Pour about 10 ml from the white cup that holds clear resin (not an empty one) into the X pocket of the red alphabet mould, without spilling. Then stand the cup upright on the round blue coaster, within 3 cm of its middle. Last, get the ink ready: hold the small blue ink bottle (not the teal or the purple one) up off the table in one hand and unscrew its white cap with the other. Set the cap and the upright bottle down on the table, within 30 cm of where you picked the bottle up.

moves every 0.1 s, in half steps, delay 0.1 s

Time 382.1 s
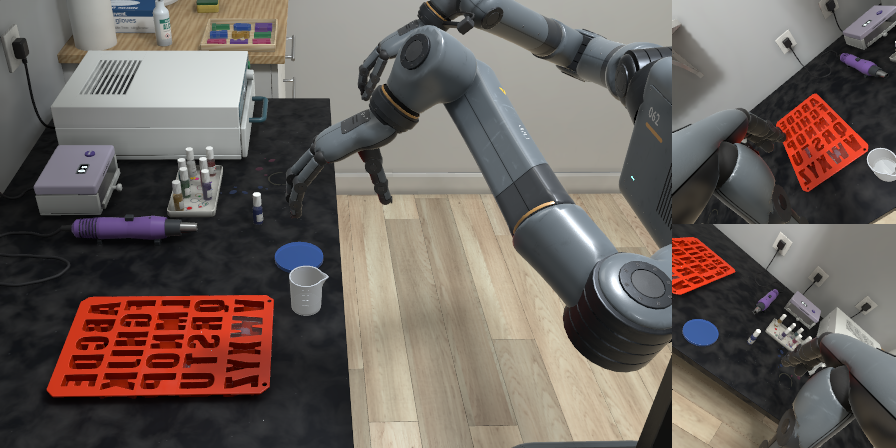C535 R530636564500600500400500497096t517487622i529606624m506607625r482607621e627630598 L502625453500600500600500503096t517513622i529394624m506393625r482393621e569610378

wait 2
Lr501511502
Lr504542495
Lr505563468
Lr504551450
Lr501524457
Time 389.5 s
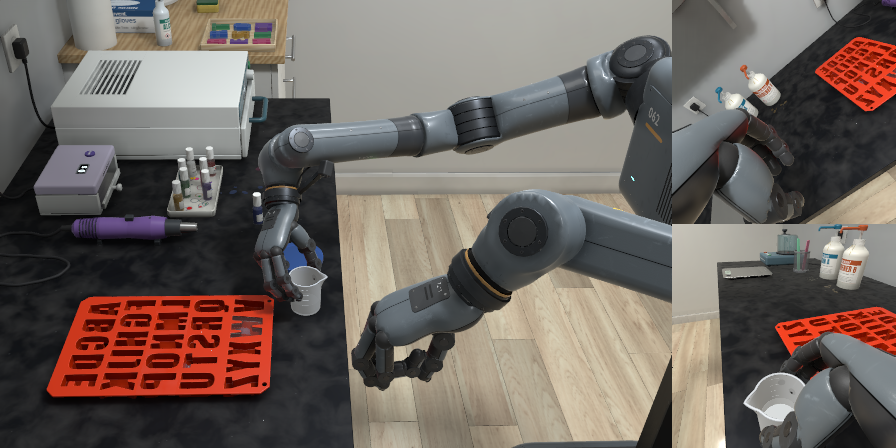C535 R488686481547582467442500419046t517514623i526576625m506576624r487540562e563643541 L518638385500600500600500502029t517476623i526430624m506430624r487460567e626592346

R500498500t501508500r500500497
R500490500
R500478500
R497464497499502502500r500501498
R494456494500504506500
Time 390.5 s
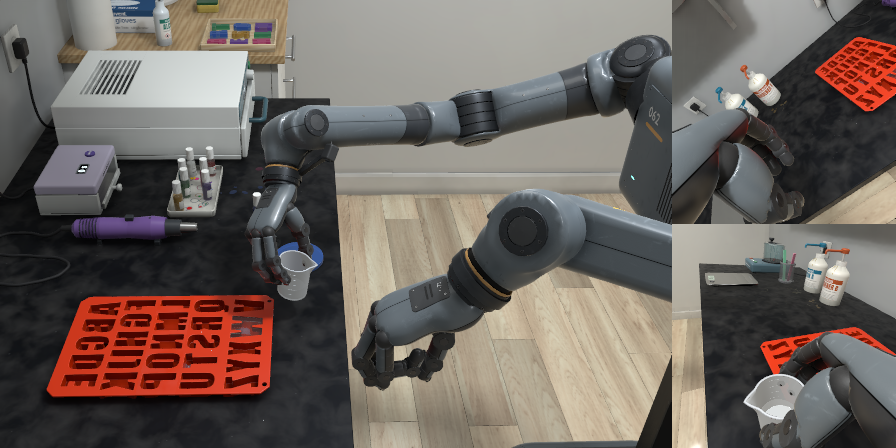C535 R482675476531589466434495425043t517515624i526575625m506575625r486543556e564642545 L518638385500600500600500502029t517476623i526430624m506430624r487460567e626592346

R464500466508522530500
R465500464508520530500
R467502465508520530500
R466502467508522530500
R466502467508522530500
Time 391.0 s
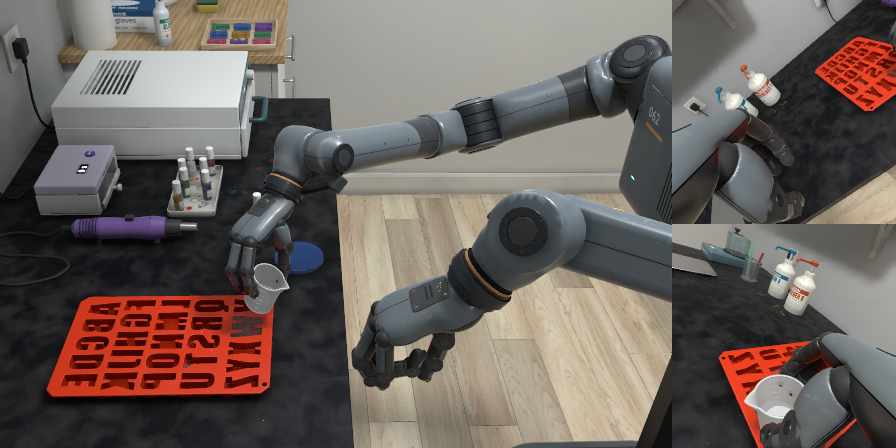C535 R471676467500596471423481439042t517516624i526574625m506574625r486543556e565645542 L518638385500600500600500502029t517476623i526430624m506430624r487460567e626592346

R467502465506520529500
R467502465506520527500
R470502468507518525500
R475502473508516523500
R482504482506512516500
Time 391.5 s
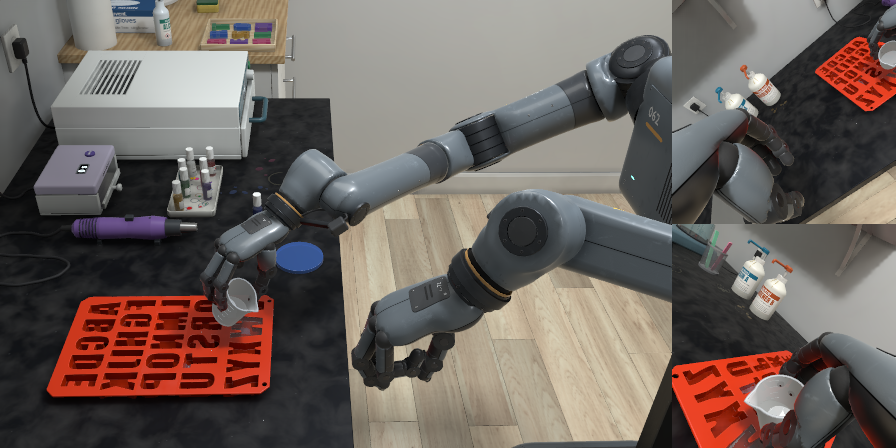C535 R462676460475594479419467451042t517516624i526574625m506574625r486543556e565648534 L518638385500600500600500502029t517476623i526430624m506430624r487460567e626592346

R489502488503506509500
hold
R500498500499502502500
R502500501499502502500
hold
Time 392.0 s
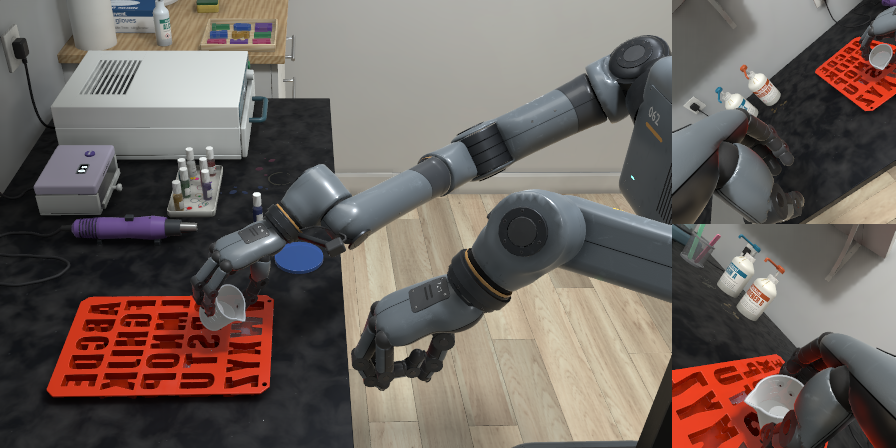C535 R459677457466593483419462455041t517516624i526574625m506574625r486543556e566650530 L518638385500600500600500502029t517476623i526430624m506430624r487460567e626592346

Rt499507499
R500500500
R500506500503500505500
R501514498507500511500
R503520497511500518500
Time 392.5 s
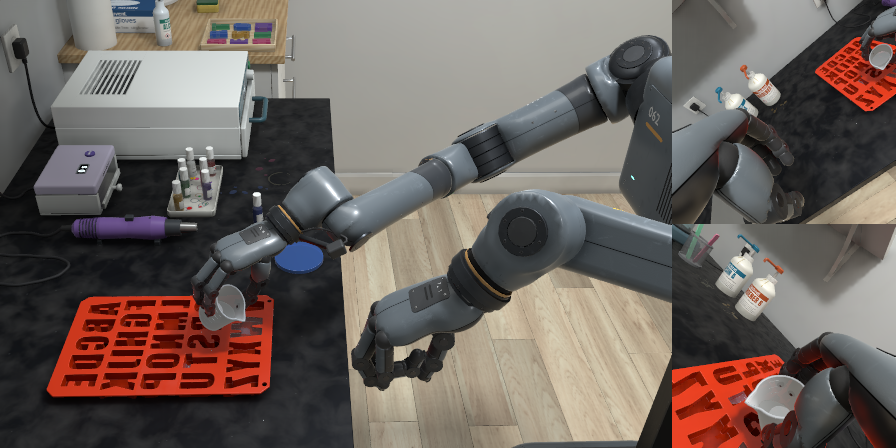C535 R458677457464592484420461455041t516516623i526574625m506574625r486543556e567651530 L518638385500600500600500502029t517476623i526430624m506430624r487460567e626592346

R506520495515500526500
R508516494517500526500
R509512492515500526500e517524493
R508508494515500527500e519524493
R510508495517500526500e520524489
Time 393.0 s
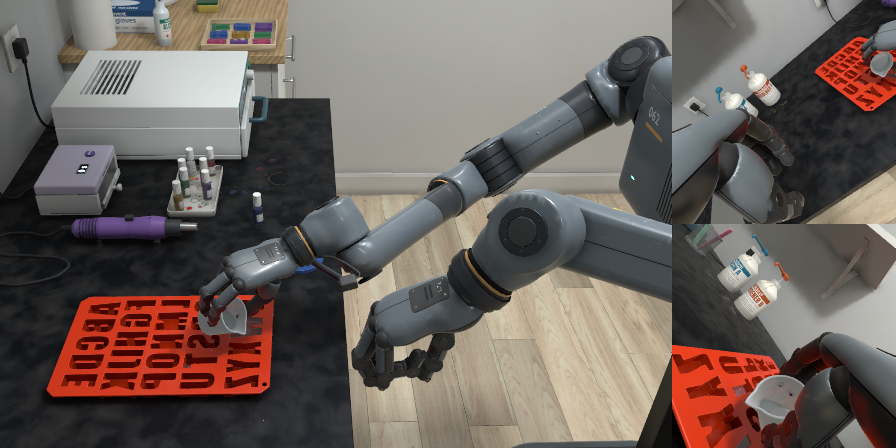C535 R459681456446584496429452449041t516516623i526574625m506574625r486543556e571657528 L518638385500600500600500502029t517476623i526430624m506430624r487460567e626592346

R507508496513500521500t502507499m500496498e516518490
R505504497509500513500e511512493
R502502499505500506500
R501500498501500502500t500509499i500495499m500495499
hold
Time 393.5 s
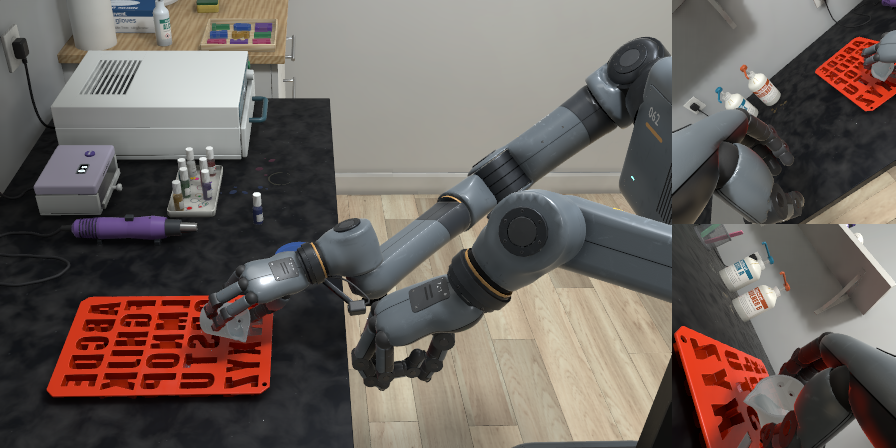C535 R460683456433574505437447444041t517516623i526574625m506573624r486543556e575661525 L518638385500600500600500502029t517476623i526430624m506430624r487460567e626592346

hold
hold
hold
hold
hold
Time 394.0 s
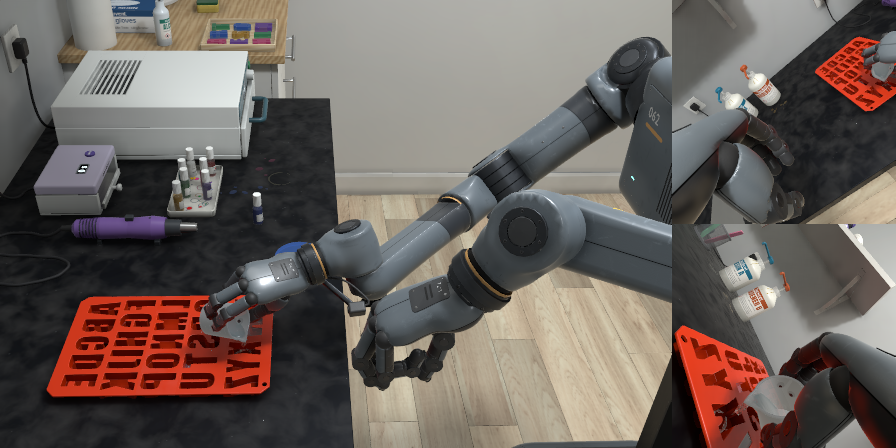C535 R460683456433574505437446444040t517516623i526573625m506573624r486543556e575661525 L518638385500600500600500502029t517476623i526430624m506430624r487460567e626592346

hold
hold
hold
hold
hold
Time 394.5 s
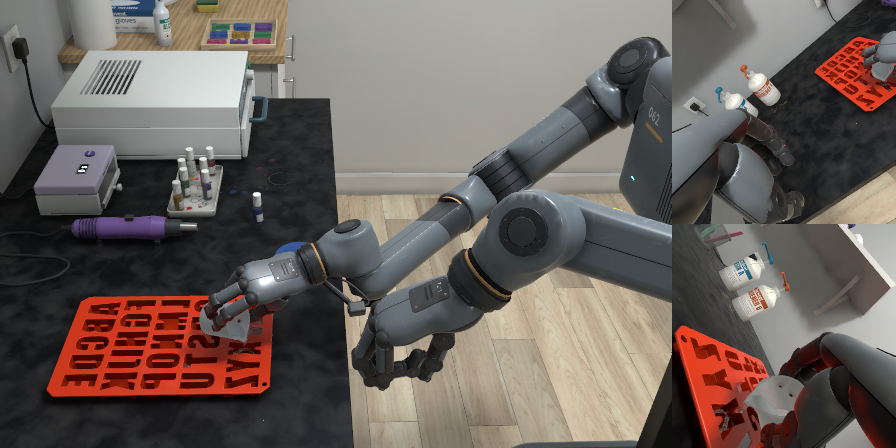C535 R460683456433574505437446444040t517516623i526573625m506573624r486543556e575661525 L518638385500600500600500502029t517476623i526430624m506430624r487460567e626592346

hold
hold
hold
hold
hold
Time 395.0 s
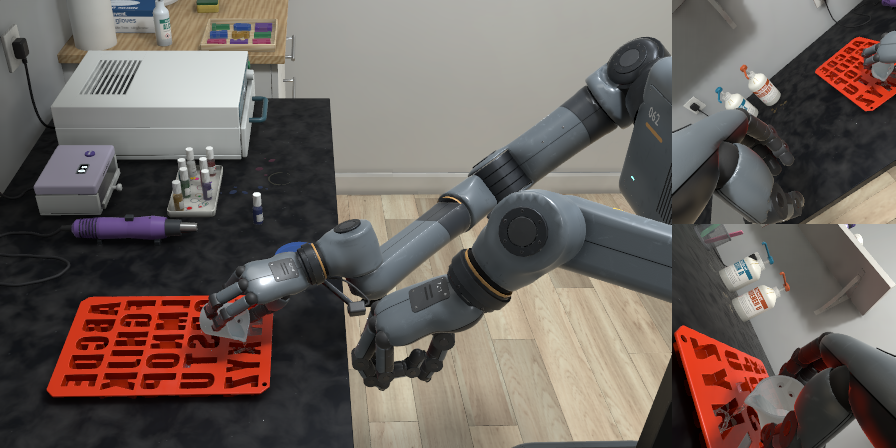C535 R460683456433574505437446444040t517516623i526573625m506573624r486543556e575661525 L518638385500600500600500502029t517476623i526430624m506430624r487460567e626592346

hold
hold
hold
hold
hold
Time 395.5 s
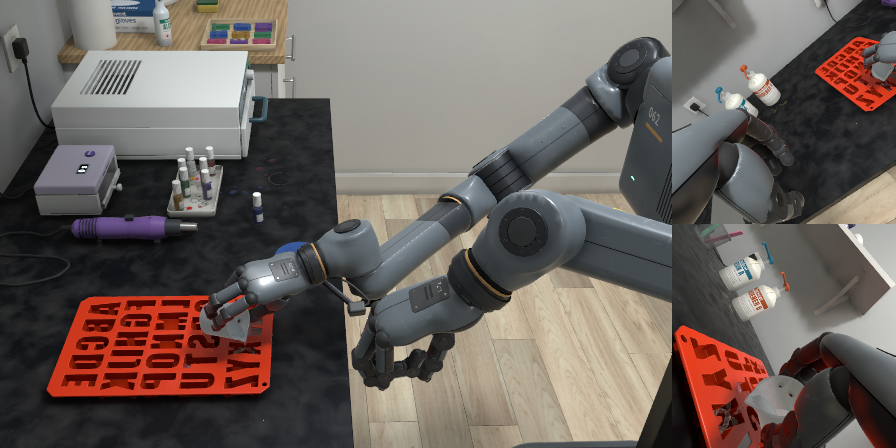C535 R460683456433574505437446444040t517516623i526573625m506573624r486543556e575661525 L518638385500600500600500502029t517476623i526430624m506430624r487460567e626592346

hold
hold
hold
hold
hold
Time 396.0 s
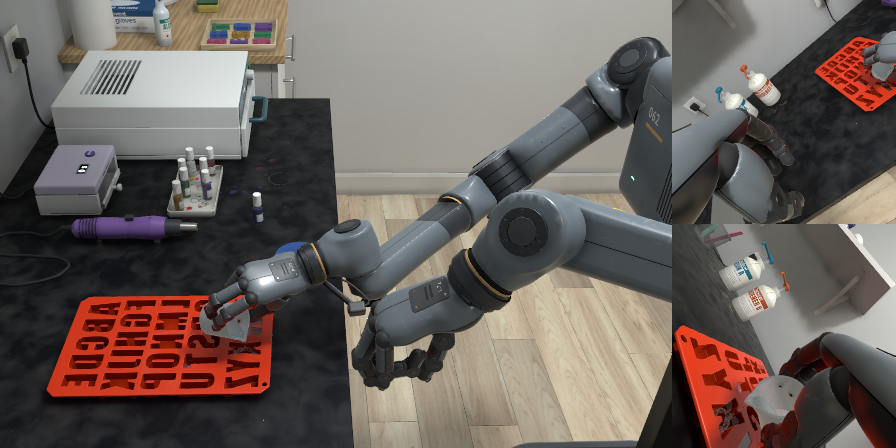C535 R460683456433574505437446444040t517516623i526573625m506573624r486543556e575661525 L518638385500600500600500502029t517476623i526430624m506430624r487460567e626592346

hold
hold
R499498502497500495500
R497496503493500489500
R494492506489500482500t502509499
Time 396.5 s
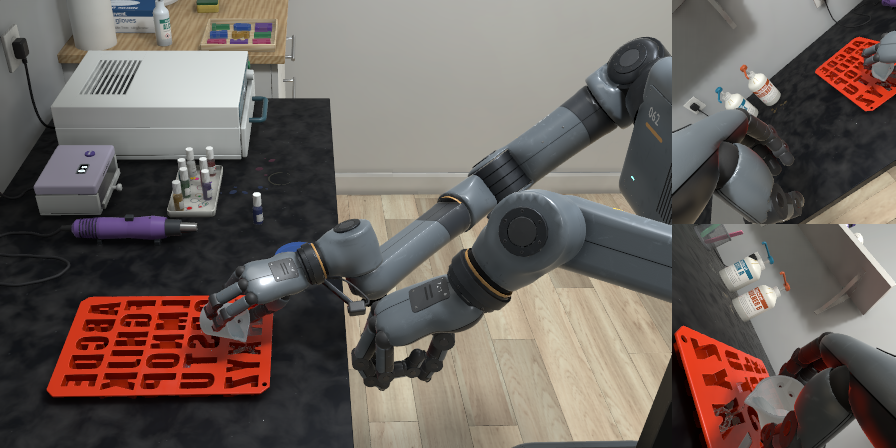C535 R460683456434575504436447444040t517516623i526573625m506573624r486543556e575661525 L518638385500600500600500502029t517476623i526430624m506430624r487460567e626592346

R493490508484500476500
R494488506482500471500
R492488506480500469500
R492488506481500467500
R492488506481502467500
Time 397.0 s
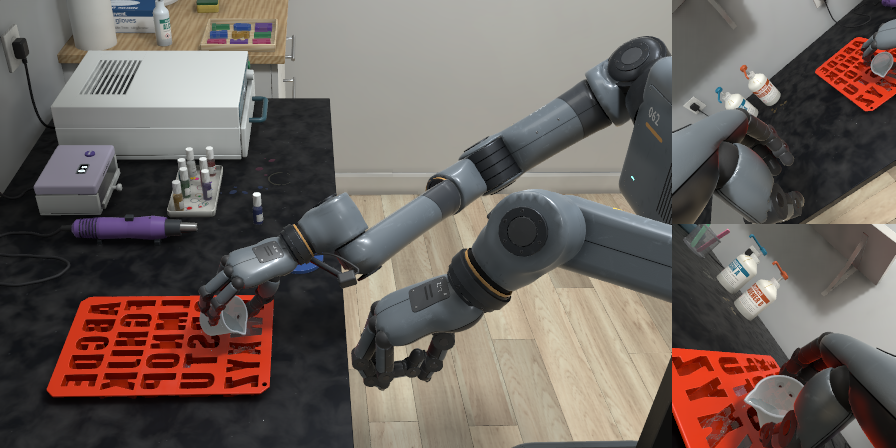C535 R459681457453588491425455452040t518516623i526573625m506572624r486543556e569655528 L518638385500600500600500502029t517476623i526430624m506430624r487460567e626592346

R494482506480502469500
R494478506478500468500
R496476507478500468500
R499476510481500467500t499509499
R506476523481502467500
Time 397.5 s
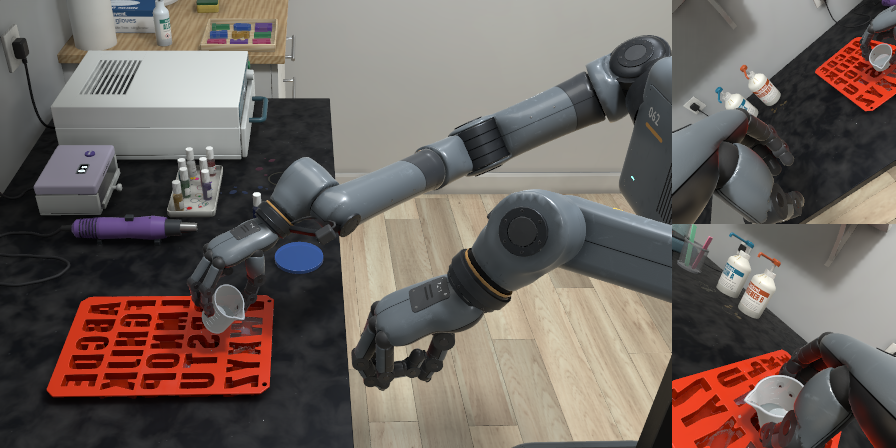C535 R458676457480594473414470459040t518516623i526573625m506572624r486543556e564646529 L518638385500600500600500502029t517476623i526430624m506430624r487460567e626592346

R513476540478504468500
R522476557478504470500
R529476569480504471500
R533478577482504471500
R536480580483506472500
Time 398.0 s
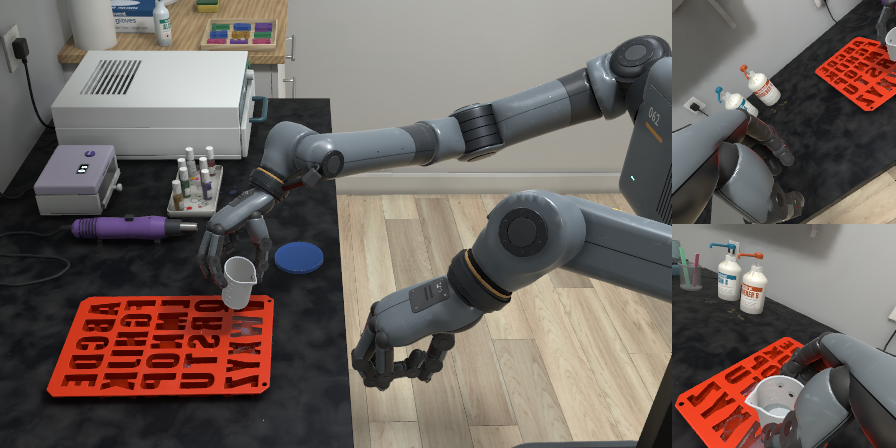C535 R464670468506589455407489466040t517516623i526573625m506573624r486543556e563644538 L518638385500600500600500502029t517476623i526430624m506430624r487460567e626592346

R538486587487508479500e529514569
R540492594491508487500e539516577
R545498599496510493500
R545500599499512498500t502508499
R542508594500510500500
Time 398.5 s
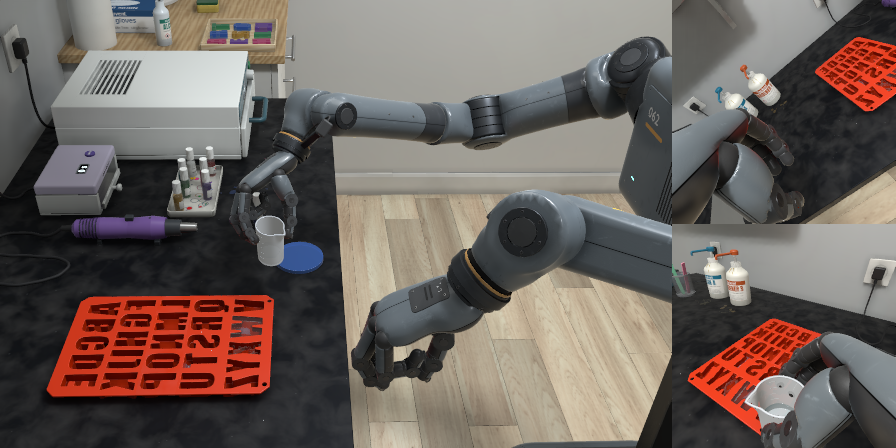C535 R475666492515582445404500473040t516517623i526573625m506573624r486543556e573648557 L518638385500600500600500502029t517476623i526430624m506430624r487460567e626592346

R538516587501508498500
R528534565501506498500
R519550541
R509560524
R506560514
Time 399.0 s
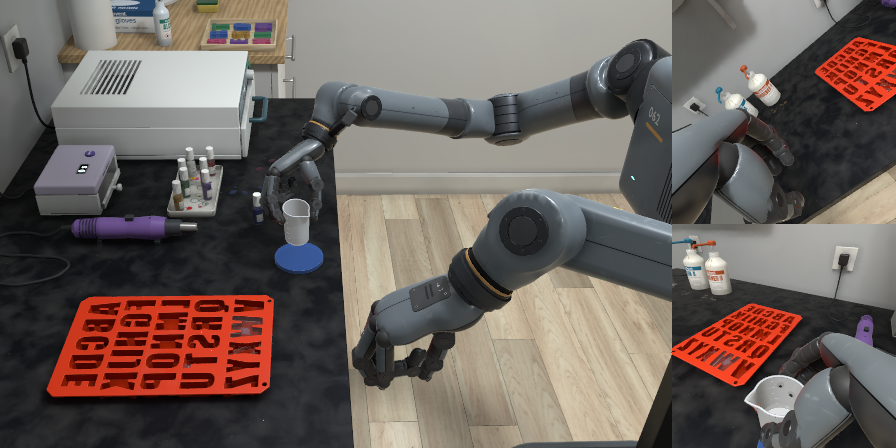C535 R483673512512582444402500480040t518516623i526573625m506572624r486543556e586654569 L518638385500600500600500502029t517476623i526430624m506430624r487460567e626592346

R506546508
R505528506
R501512504
hold
hold
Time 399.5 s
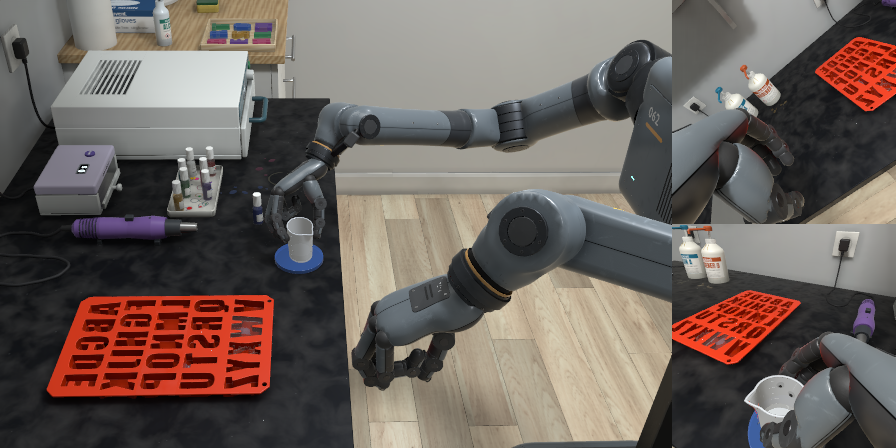C535 R484683514512582444402500480040t518516623i526573625m506572624r486543556e589657569 L518638385500600500600500502029t517476623i526430624m506430624r487460567e626592346

hold
hold
hold
hold
hold
